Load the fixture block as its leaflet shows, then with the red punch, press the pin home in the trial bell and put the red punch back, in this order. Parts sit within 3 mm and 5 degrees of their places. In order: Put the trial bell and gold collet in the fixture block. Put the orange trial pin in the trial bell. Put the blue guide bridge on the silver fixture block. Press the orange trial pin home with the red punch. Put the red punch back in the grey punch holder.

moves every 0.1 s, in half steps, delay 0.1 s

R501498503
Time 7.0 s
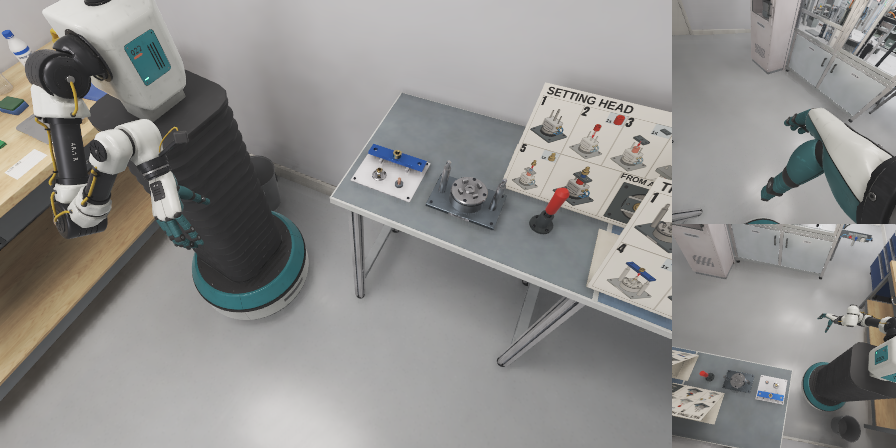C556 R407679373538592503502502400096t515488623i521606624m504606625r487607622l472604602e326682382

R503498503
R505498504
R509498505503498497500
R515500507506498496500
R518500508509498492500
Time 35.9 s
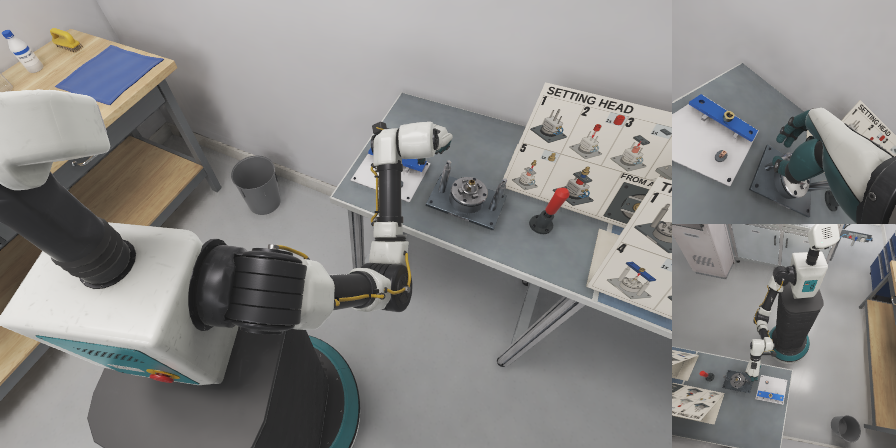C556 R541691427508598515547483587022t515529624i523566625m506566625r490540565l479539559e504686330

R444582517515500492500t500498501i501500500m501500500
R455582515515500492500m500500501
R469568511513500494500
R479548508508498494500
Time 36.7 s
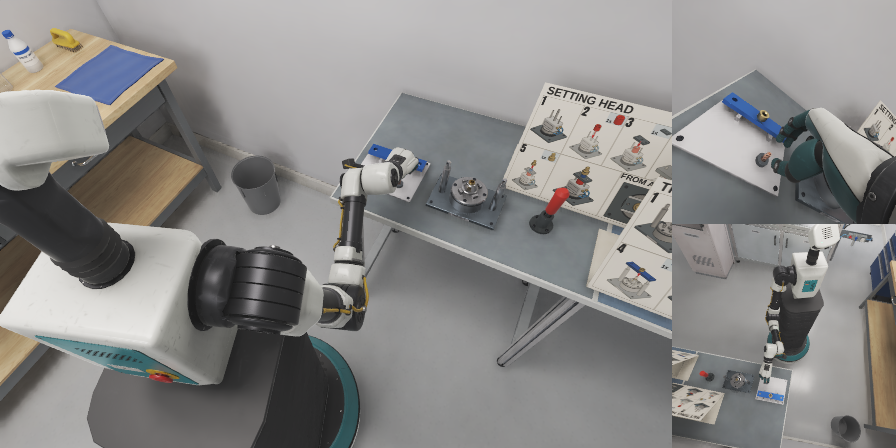C556 R529711432515595528545469584025t515527625i523567626m506567626r490540566l478539560e488694324

hold
R497498501495500503500
R499502504490500505500
R503506509482500509500
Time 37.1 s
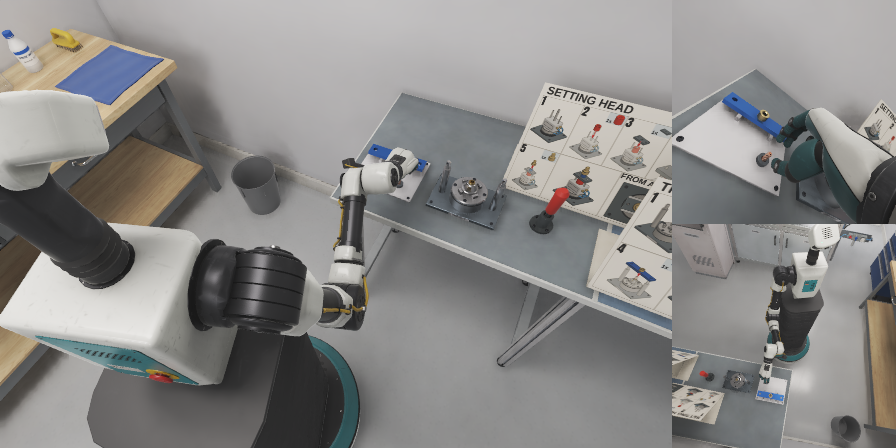C556 R529712432513596525545472584025t515527625i523567626m506567626r490540566l478539560e488694326

R506512513477500511500
R506516515474500515500
R504520514472500514500
R503524511477500513500
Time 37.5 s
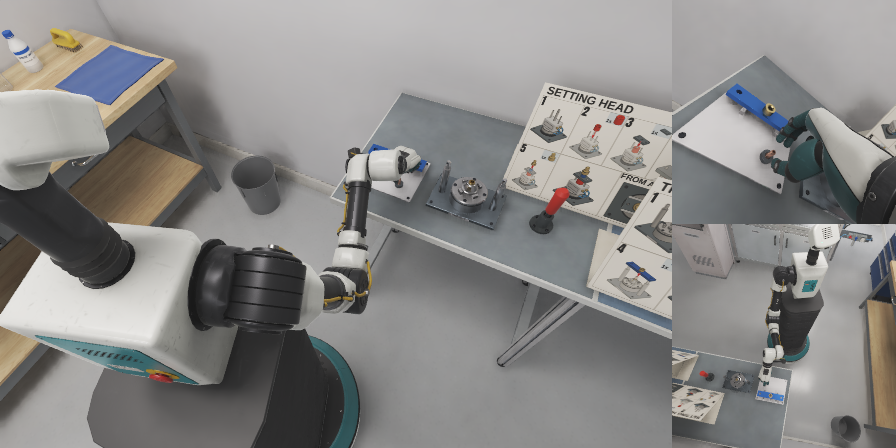C556 R530716434505599509547490588025t515527625i523567626m506567626r490540566l478539560e490690335

R501526509482500511500
R501526504490500505500
R499520502496500501500
R498512499
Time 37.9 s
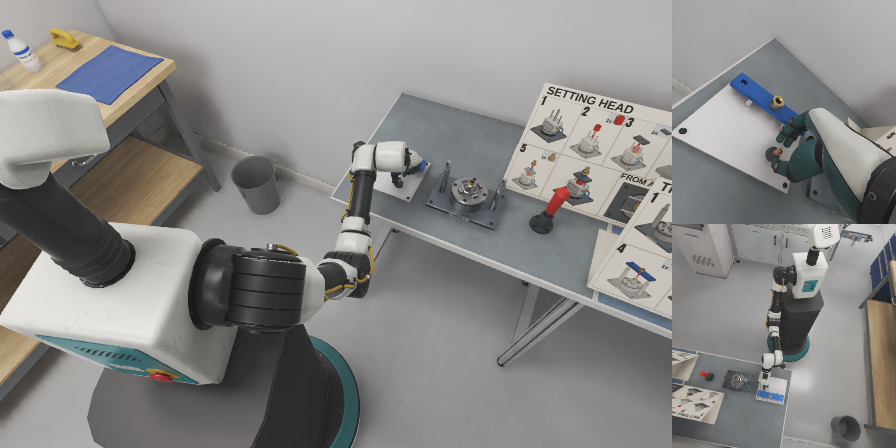C556 R530721435500600500547500588025t515527625i523567626m506567626r490540566l478539560e491687340

R499504497500500500500
hold
hold
hold
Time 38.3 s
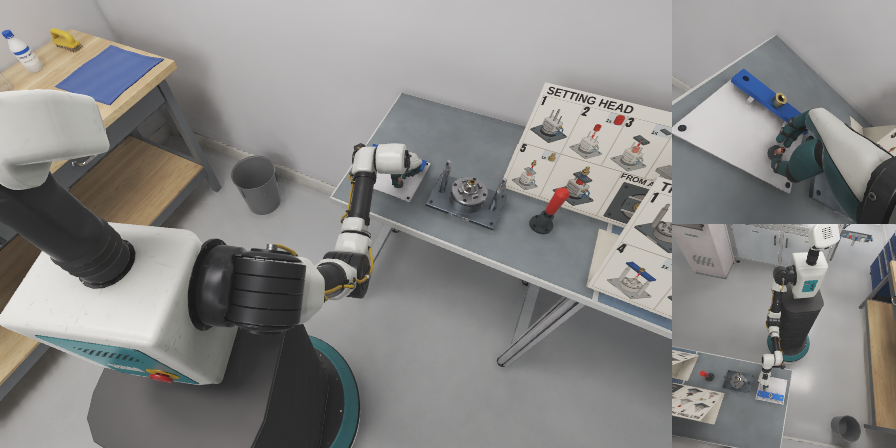C556 R530722435500600500547500588025t515527625i523567626m506567626r490540566l478539560e491687340

R496496499t500506500i500494500m500494500
hold
Rt500506500i500494500m500494500
Rt500506500i500494500m500494500
Rt500505500i500494500m500494500
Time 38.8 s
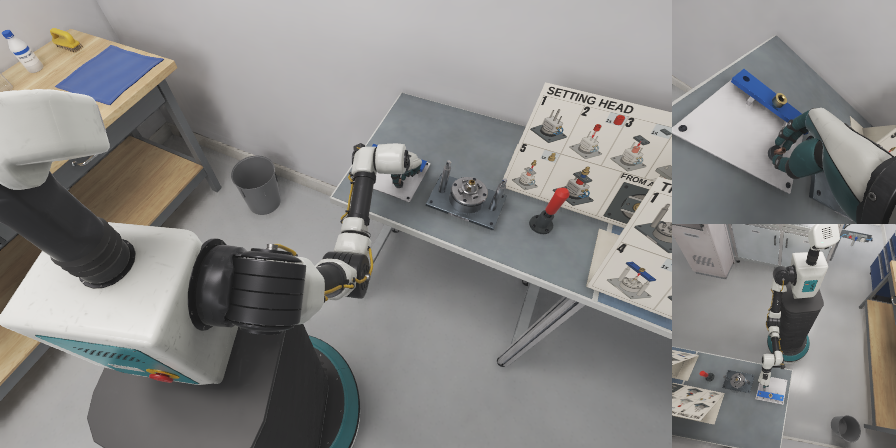C556 R530722435500600500547500588010t515534625i523559626m506559626r490540566l478539560e491687340

Rt500506499i500493499m500494499
Rt500506499i500493499m500493499
Rt500504498i500498499m500497498l501500499
Rt500508497i499498499m500496498r500501498l501500498
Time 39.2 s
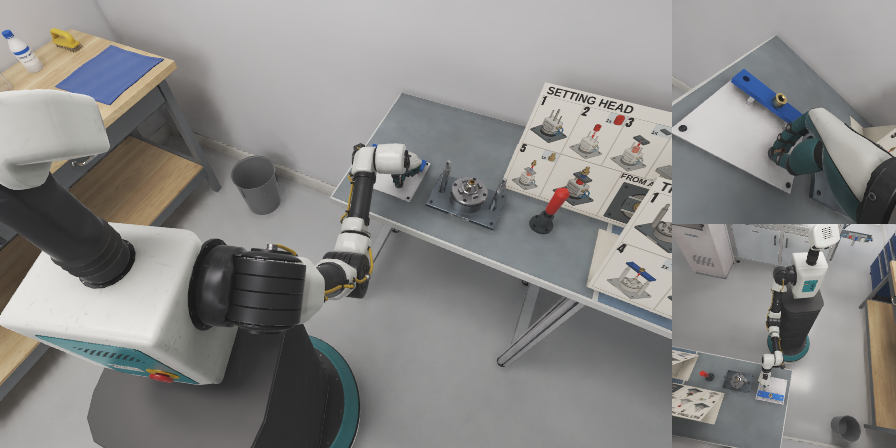C556 R530722435500600500547500588002t515537625i524553625m506555626r490540566l479539560e491687340

Rt501512496i499498499m499495497r500500497l501500497
Rr500500497
Rt500510497i499496498r500500497l501500497
Rm500494497r500500497
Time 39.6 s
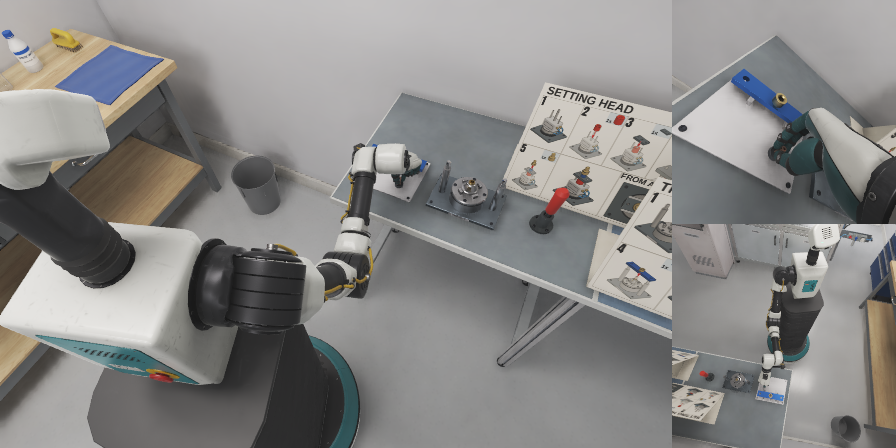C556 R530722435500600500547500588000t516539624i524553625m506555626r490540562l479539556e491687340

Rt499506498r500500497l500500498
Ri499497499m500495497r500500497l500500498
Rl500500498
R498490499m500495498r500501498l500501498
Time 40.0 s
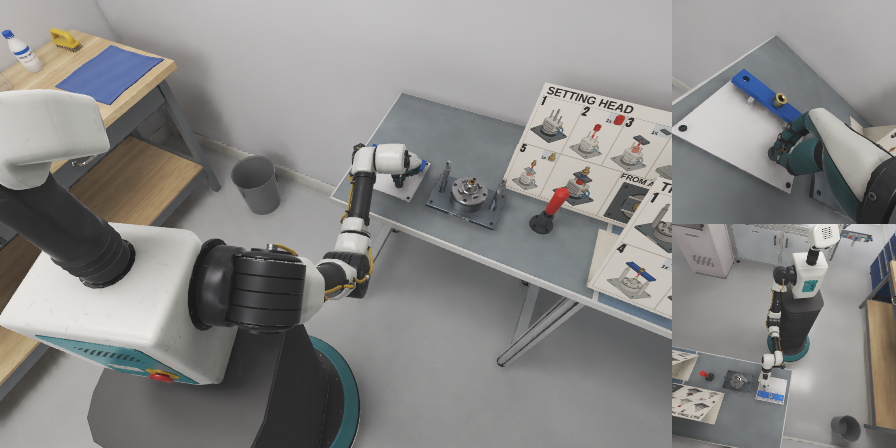C556 R530722435500600500547500588000t516539624i523553625m506555625r491540559l479539554e491687340

R498480499
R498462499
R499448497i500498499r499501499l500501499
R504430495
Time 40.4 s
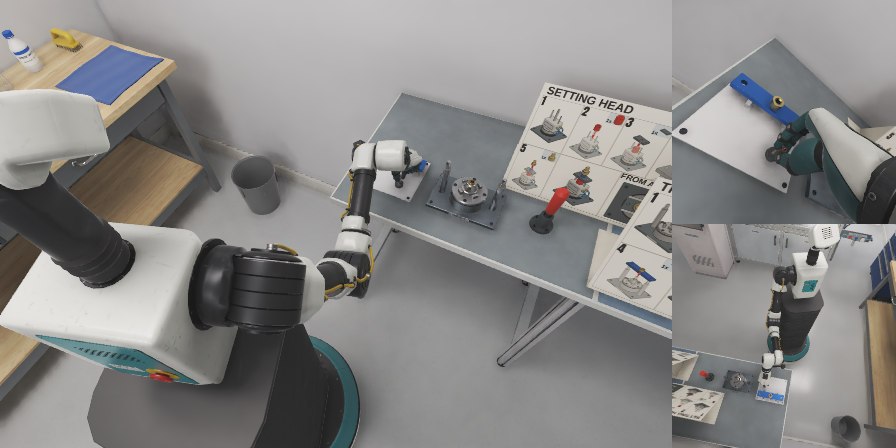C556 R530718435500600500547500588000t516539624i523553625m506556626r491541558l479540552e491687340

R511412491
R526400483t499506498r500501499l500501499
R541392478
R558396471
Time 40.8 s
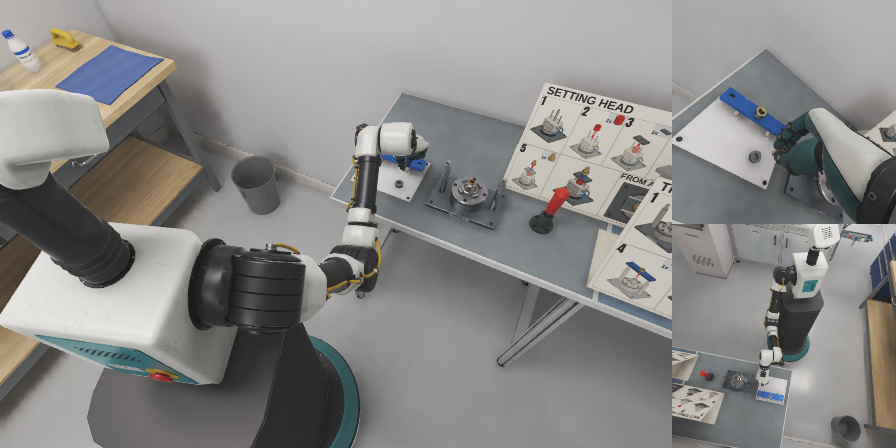C556 R535699433500600500547500588000t516539624i524553625m506556626r490542556l478542551e498683342

R574406465
R590426462
R602450460
R610470460
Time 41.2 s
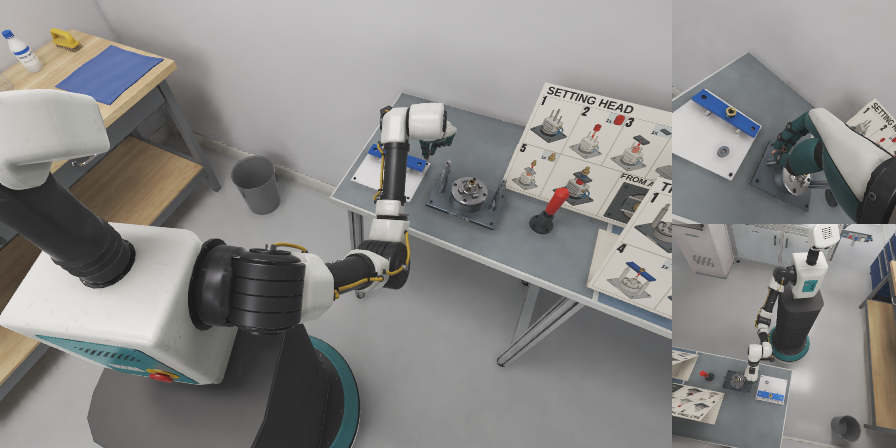C556 R552685426500600500547500588000t516539624i524553625m506556626r490542556l478542551e515674339

R616484462
R608504466t498507498m500494497r500501499
R594528470t498508497i499497499m500493496
R564546477t499510497i499496499
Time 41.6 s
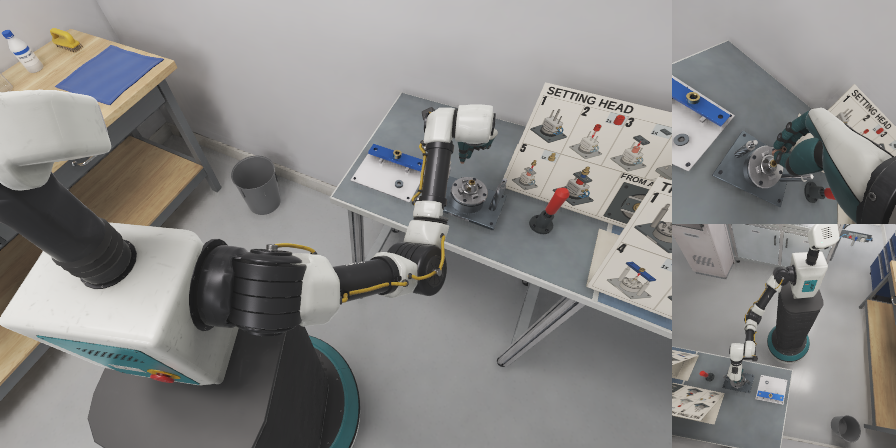C556 R573686420499600500547500588000t515539624i524553625m506555626r490543556l478542551e527666332

R534550486
R511538493
R499520497
hold
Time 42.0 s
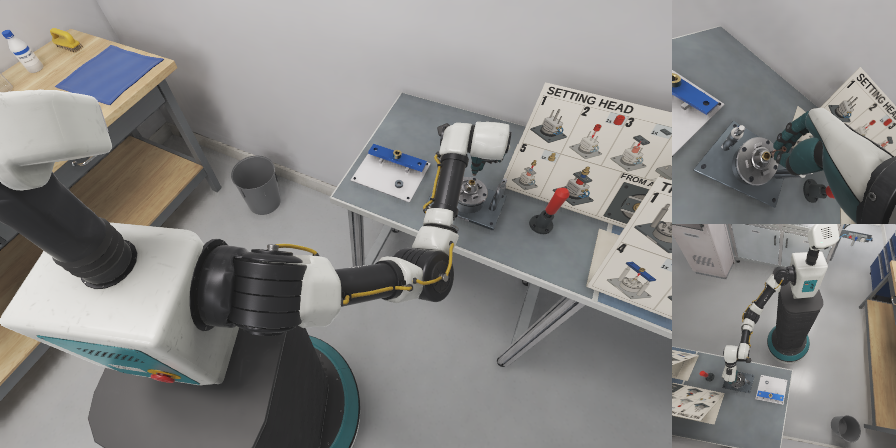C556 R578695418499600500547500588000t515539624i524553625m506556625r490543556l478542551e528667329

hold
hold
R499496497
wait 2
R498510499
R498522499
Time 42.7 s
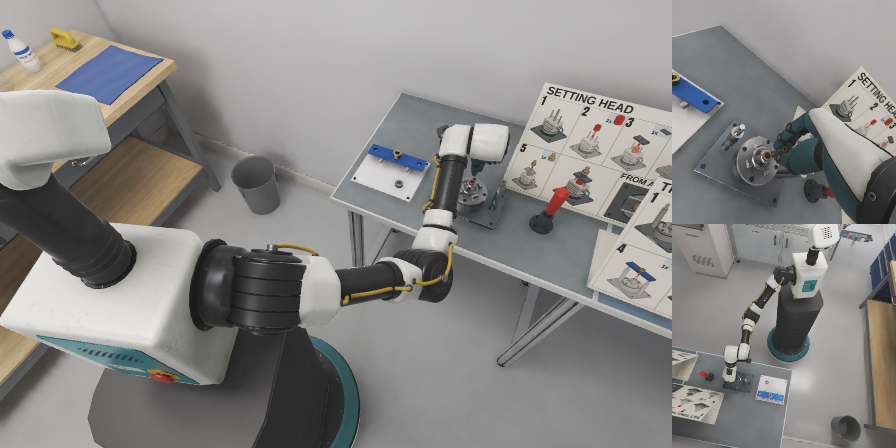C556 R578695418500600500547500588000t515539624i524553625m506556625r490543556l478542551e528667329

R498530499
R498526499
R498520499
R499514497
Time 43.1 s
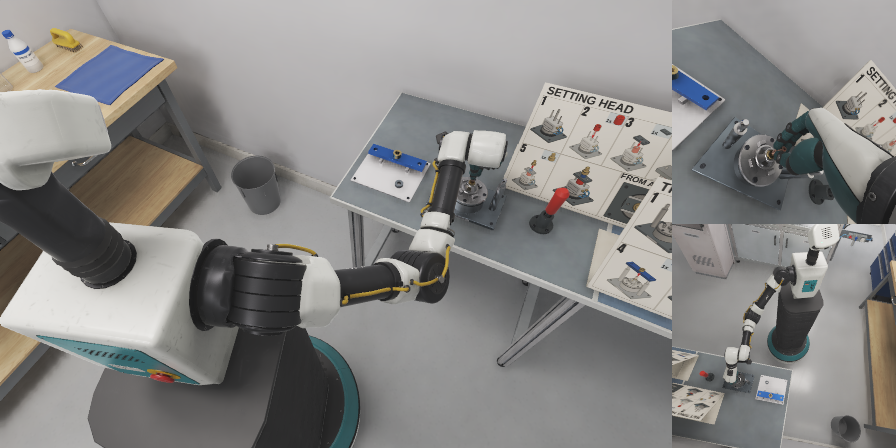C556 R578701418500600500547500588000t515539624i524553625m506556625r490543556l478542551e527669330

R499510497
R497514497
R499514497
R499514497
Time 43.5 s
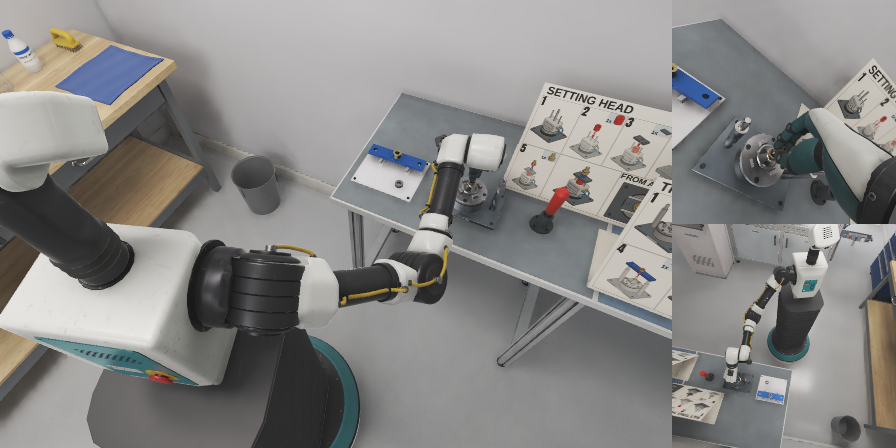C556 R578702418500600501547499588000t515539624i524552625m506555624r490543556l478542551e526669330

hold
hold
R498510499t498510496m500495499
hold
hold
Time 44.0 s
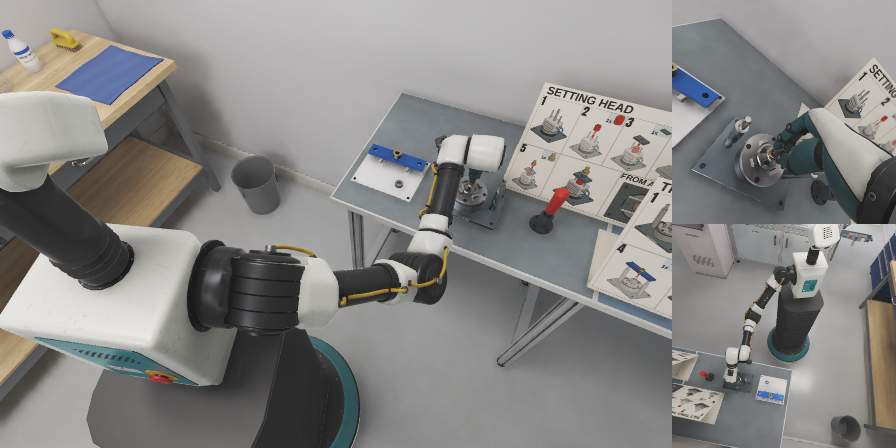C556 R578702418500600501547499588000t515538624i524552625m506554624r490543556l478542551e526669330

R496498499t501511496
R497486497
R496474499
R496462499
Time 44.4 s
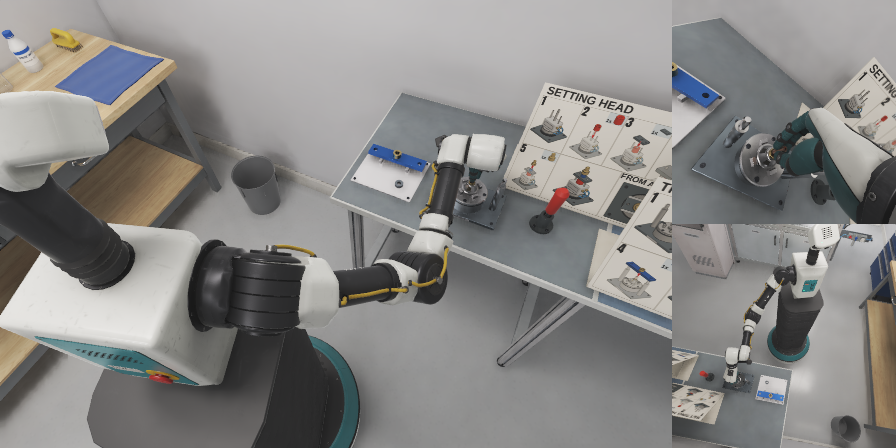C556 R578702418500600500547500588000t516539624i524553625m507554625r490543556l478542551e526669329

R494460498t500509498i499497499m499496498
R495464496t500507498i499498499
R495476496
hold
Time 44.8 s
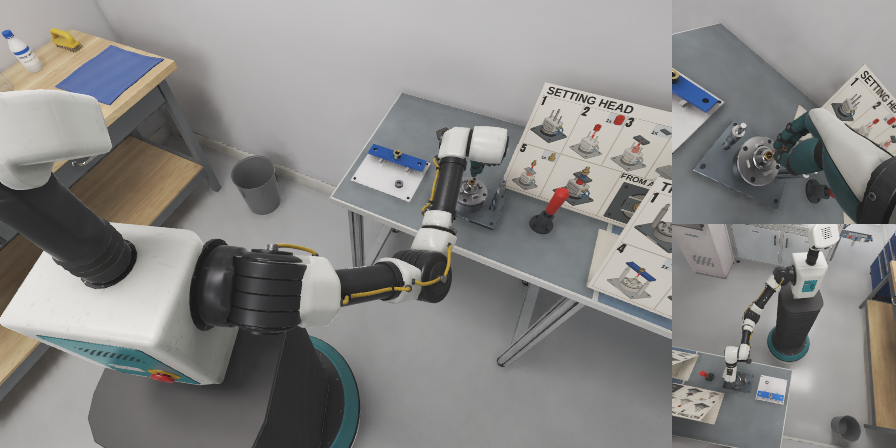C556 R578696418500600500547500588000t516539624i524553625m506554625r490543556l478542551e528668329

Rr500500501
hold
hold
R499508497
R497522497
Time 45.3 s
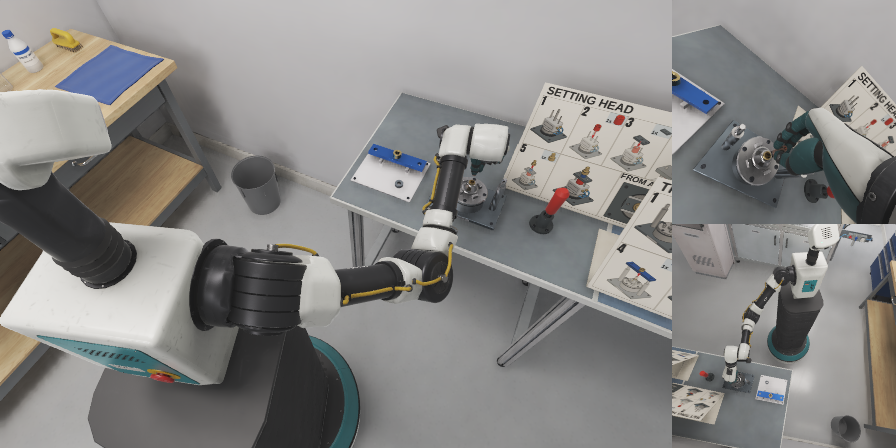C556 R578695418500600500547500588000t516539624i524554625m506554625r490543556l478542551e528667329

R497530497
R496526499
R498520499
R496516499
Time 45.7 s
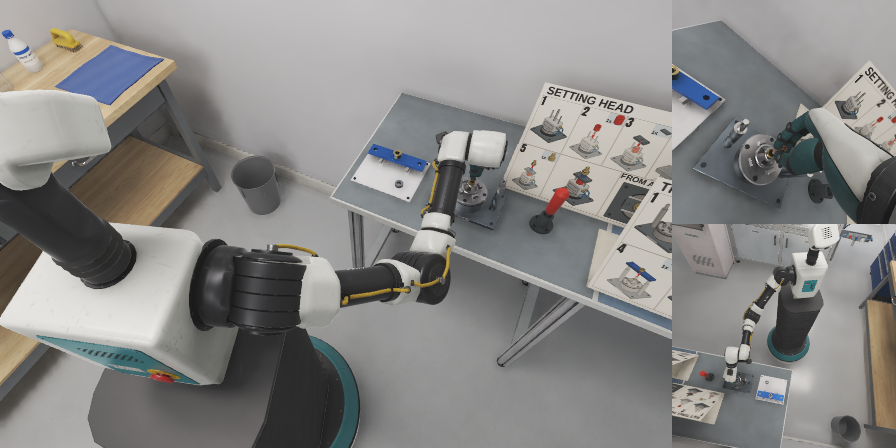C556 R578700418500600500547500588000t516539624i524554625m506554625r490543557l478542551e527669329

R496512499
R497510497
R499506497
hold
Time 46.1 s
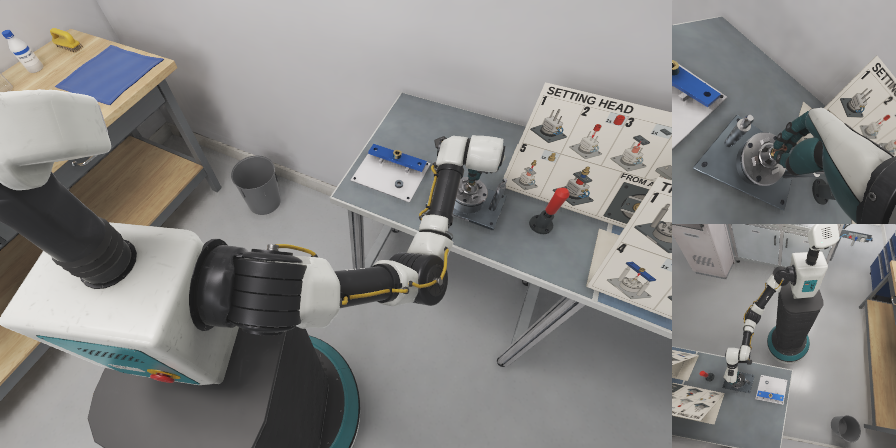C556 R578704418500600500547500588000t516539624i524554625m506554625r490543557l478542551e526670329

hold
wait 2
Rt500505498i499498499m500498499l500500501
Rt500499499i500504500m501503499r500498504l501499503
Rt499492500i500509500m501509500r500496505l501498506
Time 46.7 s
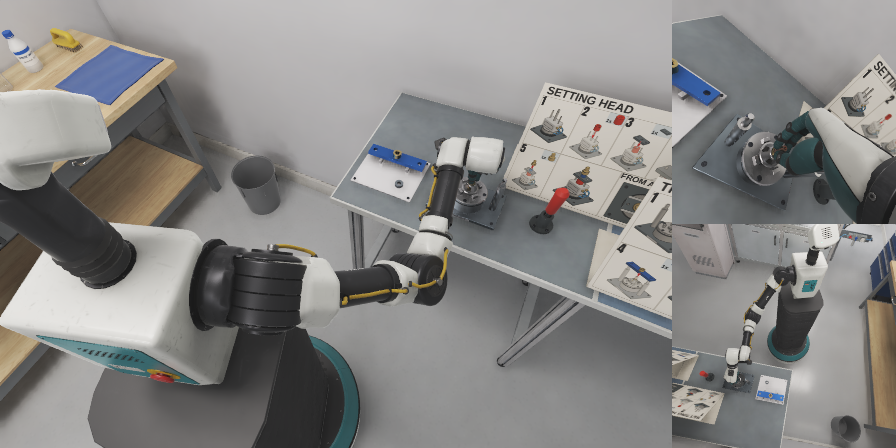C556 R578704418500600500547500588000t516539624i524554625m506555625r490543557l478542551e526670329

Rt499489500i500511500m501510500r500499505l501498507
Rt499490501m500508501r500500503
Rt500495500r500500502l500499503
Rm500501500r500500502
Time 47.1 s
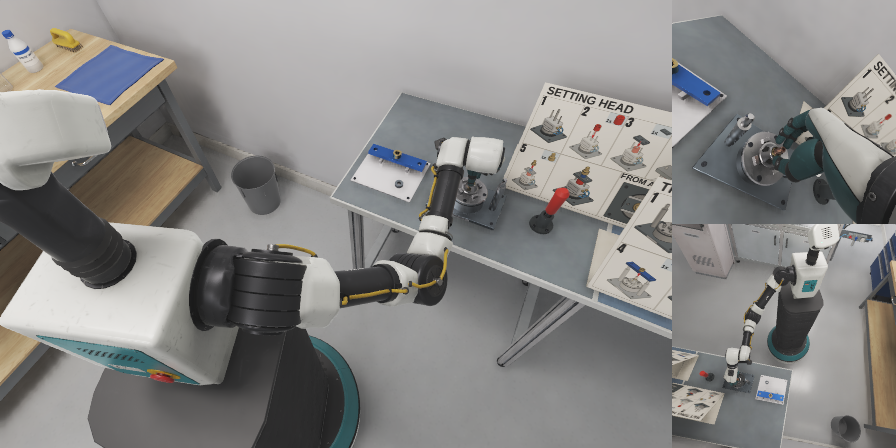C556 R578704418500600500547500588020t515529624i524564625m507565625r490541563l479539558e526670329

Rr500500502l500500501
Rr500500502
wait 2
R496478499t500487500i500513500m500513500
R496458499t500484500i500516500m500516500
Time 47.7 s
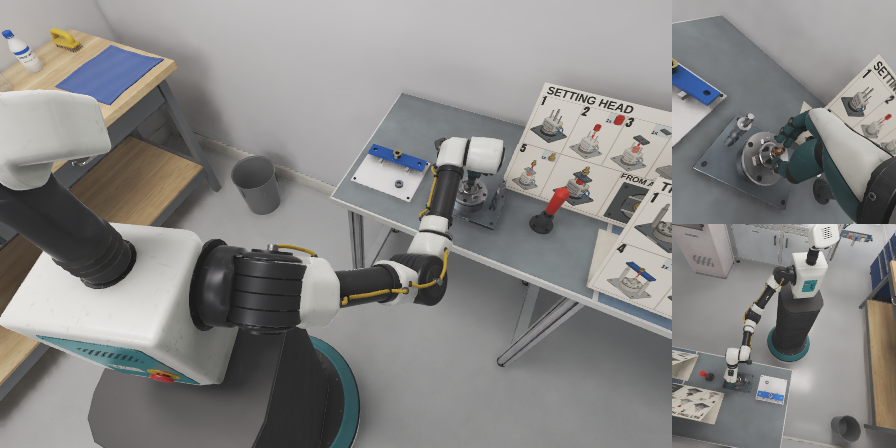C556 R578704418500600500547500588023t515528624i524566625m507566625r490540566l479539560e526670329

R496430499
R493418502t500494500i500505500
R475414517503500499500
R455426534503500497500
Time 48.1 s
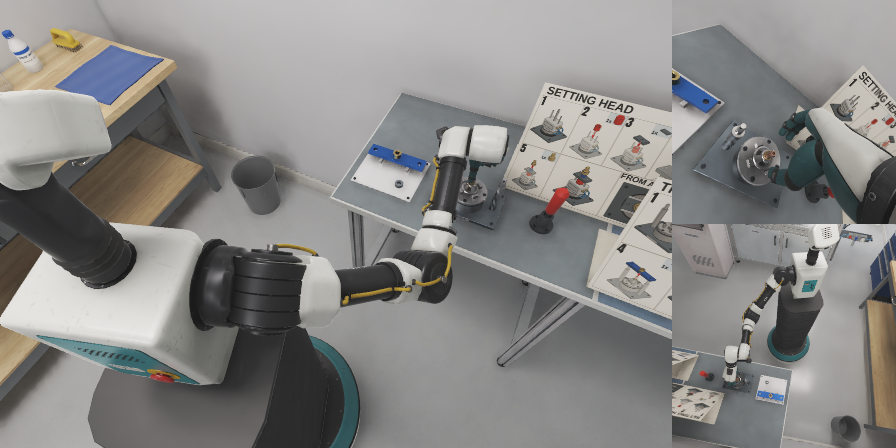C556 R577692419500600500547500588054t515512624i524581625m507581625r490540566l479539560e528666331

R432452553506500496500
R418478564508500496500
R412492570508500496500
R410498569508500496500
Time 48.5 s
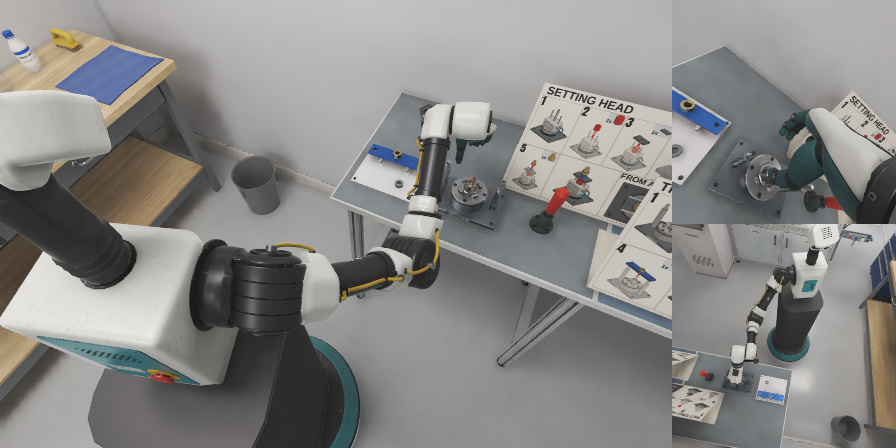C556 R565684429502600505547495588054t515512624i524581625m507581625r490540566l479539560e518670341

R412502568508500494500
R413510566510500495500
R414524562513498494500
R418538557513498492500
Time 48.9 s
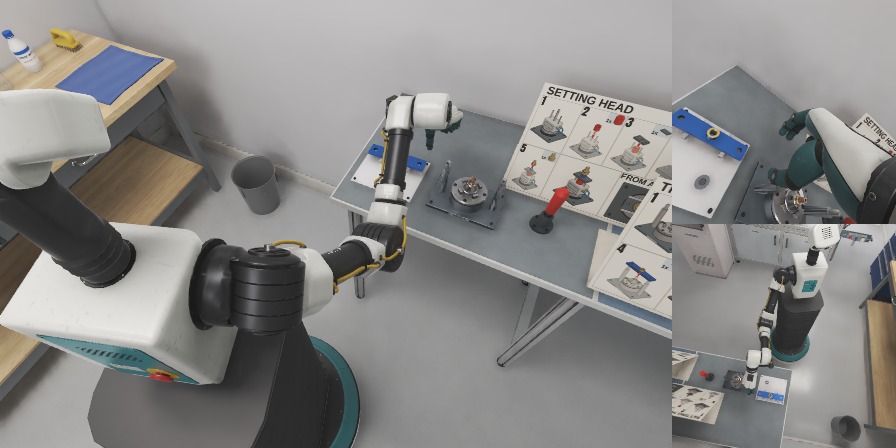C556 R548685443505599510547488587054t515512624i524581625m507581625r490540566l479539560e503674351

R426558547516500490500
R435568538516500490500
R444580528517500493500
R453578520515500492500
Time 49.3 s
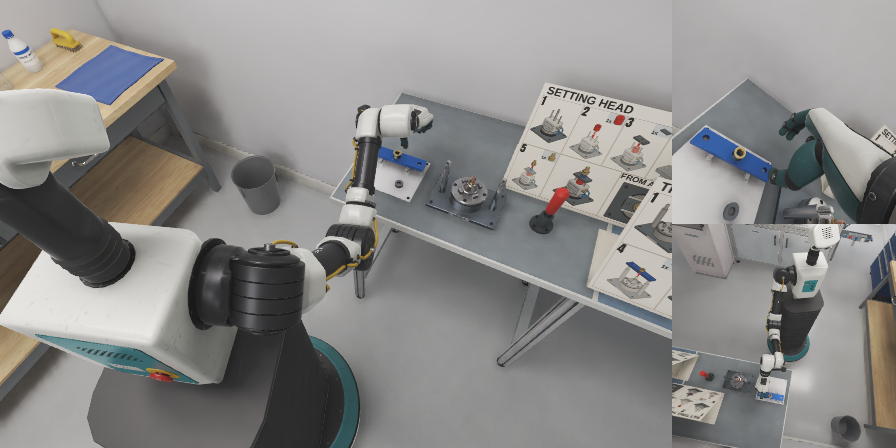C556 R535697452511597520546477586054t515512624i524581625m507581625r490540566l479539560e490680350

R467564512513500494500
R474546508510500495500
R486522504
R494508500503500499500
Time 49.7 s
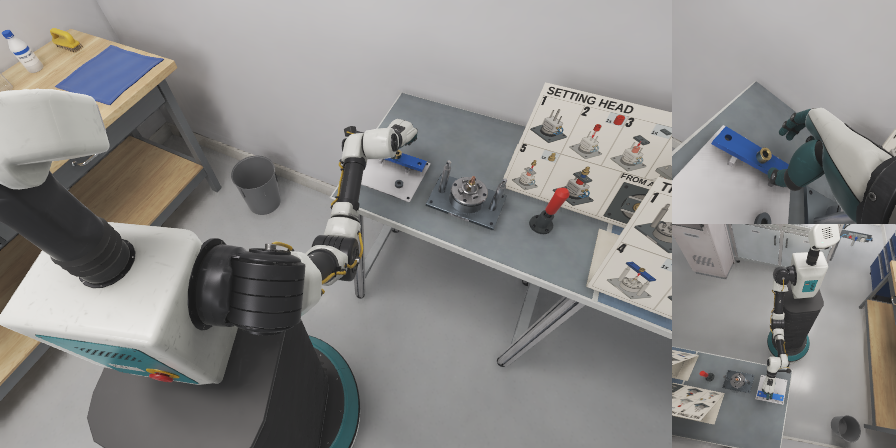C556 R529709455515595527545469584054t515512624i524581625m507581625r490540566l479539560e485684348

hold
hold
hold
R497500501495500503500
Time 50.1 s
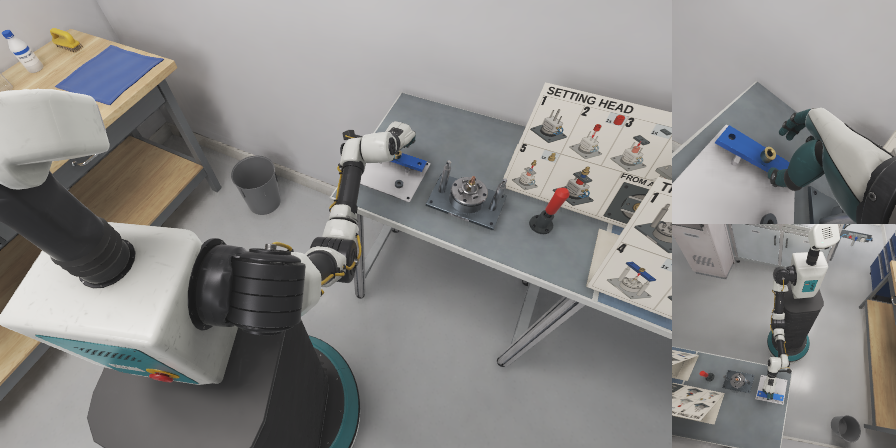C556 R529710456515595528545469584054t515512624i524581625m507581625r490540566l479539560e485684348

R499506504490500505500
R503512509482500509500
R507518511477500511500
R508522513474500515500
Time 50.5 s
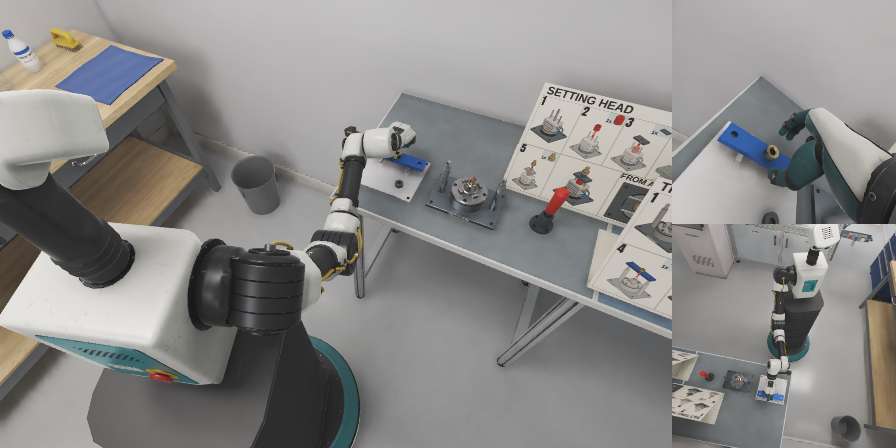C556 R530713457510598518546480586054t515512624i524581625m507581625r490540566l479539560e486679353

R506526513474500515500
R503530509477500511500
R503532505482500509500
R501528503490500505500
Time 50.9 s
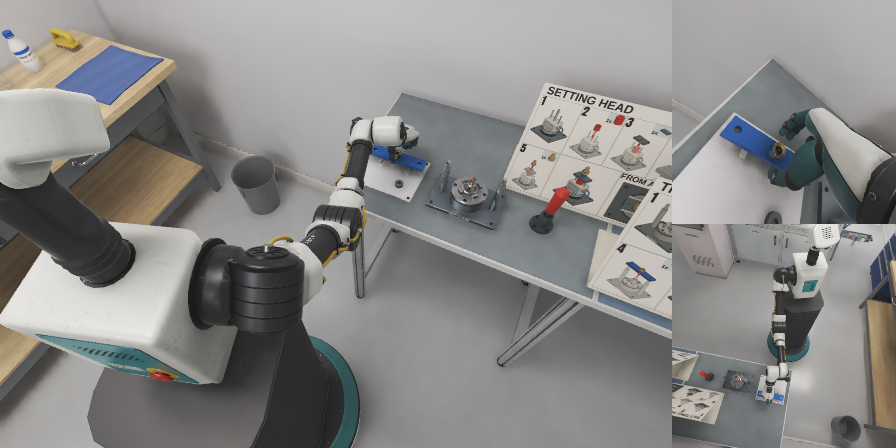C556 R531719459502600503547496588054t515512624i524581625m507581625r490540566l479539560e488672360

R500520500495500503500
R499512497
R497506497
hold
